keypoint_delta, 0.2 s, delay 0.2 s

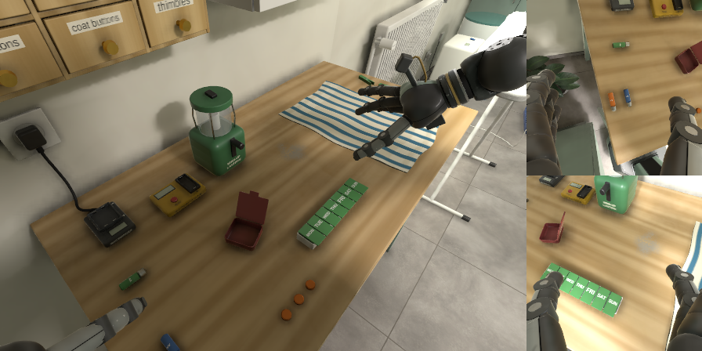R 198 336 472, -73 65 21, 24 -4 97, 124, tips 0 -72 145, 23 102 129, 0 69 147, -23 102 129. L -207 334 81, -13 83 54, 85 -18 50, 126, tips 0 76 145, 23 -74 147, 0 -74 147, -23 -74 147. Camera 511, 0 70 71, 100 0 0

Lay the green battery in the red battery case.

R430507471517505515485504462t500514499i500500500m500483499r500500500 L499501500500499501500499501
